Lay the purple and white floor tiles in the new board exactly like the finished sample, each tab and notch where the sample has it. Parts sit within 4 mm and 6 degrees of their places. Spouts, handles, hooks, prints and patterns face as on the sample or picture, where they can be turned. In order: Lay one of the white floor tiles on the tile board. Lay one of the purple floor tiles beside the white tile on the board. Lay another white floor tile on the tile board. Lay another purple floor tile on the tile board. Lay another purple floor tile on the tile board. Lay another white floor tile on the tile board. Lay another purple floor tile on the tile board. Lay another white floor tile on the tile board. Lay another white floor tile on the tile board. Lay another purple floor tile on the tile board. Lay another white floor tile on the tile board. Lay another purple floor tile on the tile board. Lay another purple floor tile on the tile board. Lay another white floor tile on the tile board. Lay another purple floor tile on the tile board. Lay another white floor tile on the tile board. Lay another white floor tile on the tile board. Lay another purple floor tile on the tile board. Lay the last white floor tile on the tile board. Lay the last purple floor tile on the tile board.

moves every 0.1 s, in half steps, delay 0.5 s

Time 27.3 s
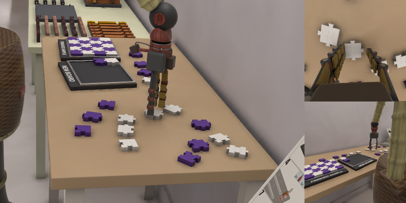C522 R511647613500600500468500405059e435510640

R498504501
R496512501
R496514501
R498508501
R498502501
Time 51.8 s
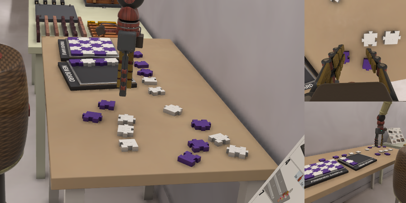C522 R489633610500600501495501400057e421482614

R584516387498534498500
R584520387498534498500
R582524389496532498500
R573526399498528498500
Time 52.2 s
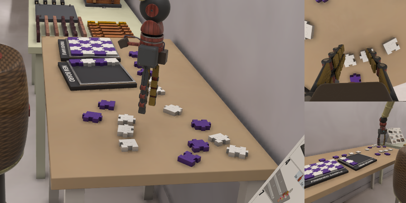C522 R508636584499600501470501405057e436492600

R563522415498524498500
R545514441498518498500
R526508464498512498500
R512502486
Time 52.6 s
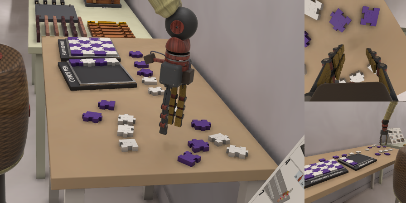C522 R522640564499600501451501413057e445501591

hold
hold
hold
hold
